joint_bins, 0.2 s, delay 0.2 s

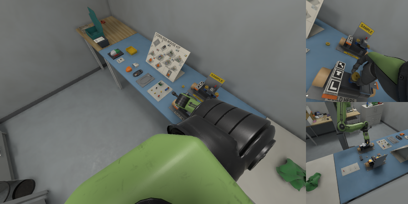R joints -29 41 119 -100 112, 250 -428 134, 0 -2 -100, -8 -100 2, 1, tips 0 36 124, 30 59 125, 7 45 70, -10 42 62. Torso joints 872. Base. Camera 105 -36 809, 40 -26 -88, -54 -84 0

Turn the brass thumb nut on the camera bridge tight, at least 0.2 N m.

128 128 128 128 128 0 129 128 127 128 128 128 128 128 128 128 128 128 128 128 128 128
